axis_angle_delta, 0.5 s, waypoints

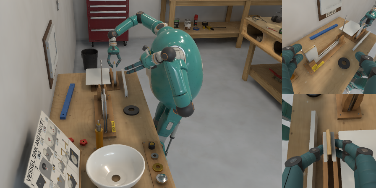R 380 -214 169, -7 57 -82, 99 12 0, 13, tips 0 -14 144, 12 15 146, -12 16 146. L 243 360 433, 64 -55 -54, -66 -75 0, 109, tips 0 64 145, 12 -63 147, -12 -63 147. Base. Camera 299 1714 1069, -6 -86 -51, -100 5 3

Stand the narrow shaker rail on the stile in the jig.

right position: -0.9 3.0 6.0; rotation: -0.42 0.43 -0.80 8.5; gripper: 0.0; thumb: 0.0 2.4 -1.3; index: 0.0 -2.0 -0.9; middle: 0.0 -2.0 -0.9
left position: -0.1 0.0 0.0; gripper: 11.0; thumb: 0.0 0.0 0.0; index: 0.0 0.0 0.0; middle: 0.0 0.0 0.0
base: 0.0 0.0 0.0
